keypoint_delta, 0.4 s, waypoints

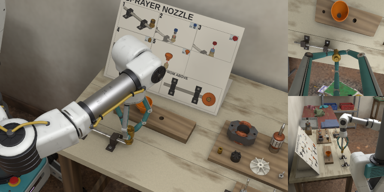R 4 1037 841, 1 100 -3, 73 -2 -69, 23, tips 0 -15 198, 14 8 199, -18 14 199. Camera 1123, 3 73 69, 100 -5 0

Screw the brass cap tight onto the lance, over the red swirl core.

R501502494534500503457501508t500509497i476495492m521482490
